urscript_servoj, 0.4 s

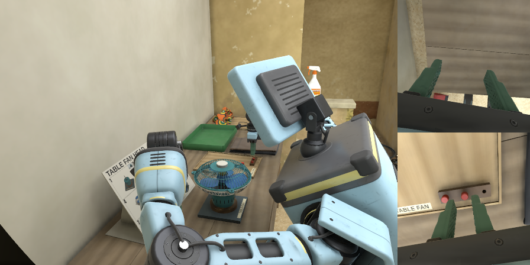R joints 140 78 -107 84 94 -91 -3, 480 -572 69, 0 1 -100, 14 -99 -1, 25. L joints 143 50 -85 107 -70 107 -120, 464 251 222, -1 0 -100, 0 -100 0, 66. Torso joints 335. Base. Camera 74 791 692, 44 -83 -33, -89 -45 -6
servoj([2.4509, 1.3629, -1.8729, 1.4649, 1.6413, -1.5874, -0.0496]) # right
rq_move(198) # right
servoj([2.4949, 0.8783, -1.4752, 1.8613, -1.2219, 1.8626, -2.0963]) # left
rq_move(102) # left
set_torso([0.335])
set_base([0.000, 0.000, 0.0000])

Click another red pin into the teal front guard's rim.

servoj([2.3739, 1.3649, -1.8855, 1.4677, 1.6350, -1.4990, -0.0499]) # right
